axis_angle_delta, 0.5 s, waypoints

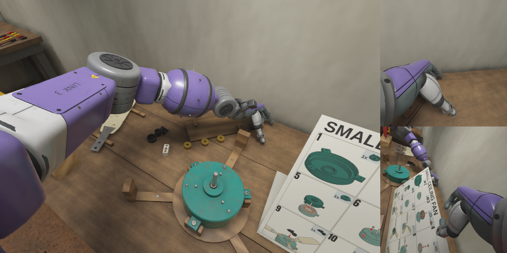R 463 -332 321, 0 0 -100, 61 79 0, 16, tips 17 25 106, 17 69 108, 6 44 74, -10 40 66. L 657 45 23, 1 -67 -74, -100 -1 0, 59, tips 15 4 125, 15 -98 125, 6 -43 74, -10 -40 65. Base. Head 32 47. Camera 161 43 490, 58 36 -73, 53 -85 0

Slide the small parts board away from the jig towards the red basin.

right position: 0.0 0.0 0.0; gripper: 1.6; thumb: 0.0 0.0 0.0; index: 0.0 0.0 0.0; middle: 0.0 0.0 0.0; ring: 0.0 0.0 0.0
left position: -0.7 6.8 3.7; rotation: 0.88 0.11 0.46 13.7; gripper: 7.2; thumb: 0.0 0.8 -0.2; index: 0.0 -0.8 -0.2; middle: 0.0 0.0 0.1; ring: 0.0 0.0 0.1
